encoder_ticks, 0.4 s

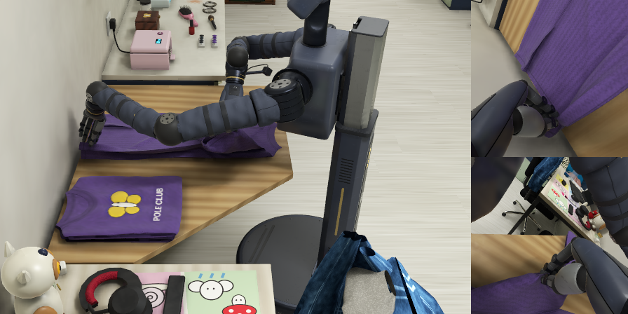R joints 71 12 -75 127 74 -67 2, 257 124 870, 5 11 -99, -31 95 9, 0, tips 15 41 125, 22 50 126, 6 51 126, -12 47 121, -28 49 110. L joints 74 32 -69 56 77 -67 -57, 711 271 782, 21 39 -90, -35 88 30, 0, tips 15 -40 125, 22 -53 126, 4 -51 125, -12 -47 121, -28 -49 109. Torso joints 558. Base. Camera -302 1616 1859, 28 -77 -57, -93 -36 2
2856,2179,1189,3490,2894,1282,2070,0,15,41,125,22,50,126,6,51,126,-12,47,121,-28,49,110,2894,2415,1259,2686,2920,1291,1397,0,15,-40,125,22,-53,126,4,-51,125,-12,-47,121,-28,-49,109,558,0,0,2048

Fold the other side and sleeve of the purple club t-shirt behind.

2895,2103,1185,3451,2896,1248,2116,0,20,79,104,18,28,115,5,40,120,-12,47,121,-28,49,110,2878,2442,1281,2703,2944,1304,1386,0,20,-80,104,19,-29,115,5,-41,120,-12,-47,121,-28,-50,109,558,0,0,2048
